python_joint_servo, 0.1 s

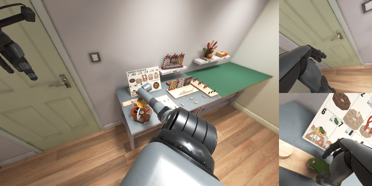R joints 11 39 13 57 22 -47 22, 509 -681 41, -1 0 -100, 75 -66 -1, 28, tips 17 15 124, 26 77 125, 6 44 75, -13 41 67. L joints 114 35 -68 65 -100 90 -125, 588 -79 571, 0 0 -100, -100 0 0, 96, tips 17 13 122, 29 -106 123, 6 -107 125, -18 -107 121. Torso joints 742. Camera 100 -69 726, 44 -62 -65, -81 -59 0
right.servo_j([0.194, 0.684, 0.220, 1.001, 0.383, -0.821, 0.375])
right.gripper.move(0.028)
right.move_thumb(0.017, 0.015, 0.124)
right.move_index(0.026, 0.077, 0.125)
right.move_middle(0.006, 0.044, 0.075)
right.move_ring(-0.013, 0.041, 0.067)
left.servo_j([1.981, 0.604, -1.186, 1.143, -1.754, 1.571, -2.182])
left.gripper.move(0.096)
left.move_thumb(0.017, 0.013, 0.122)
left.move_index(0.029, -0.106, 0.123)
left.move_middle(0.006, -0.107, 0.125)
left.move_ring(-0.018, -0.107, 0.121)
torso.move(0.742)

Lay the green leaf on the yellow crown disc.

right.servo_j([0.202, 0.680, 0.215, 0.976, 0.382, -0.800, 0.372])
right.gripper.move(0.026)
right.move_thumb(0.017, 0.017, 0.123)
right.move_index(0.026, 0.076, 0.125)
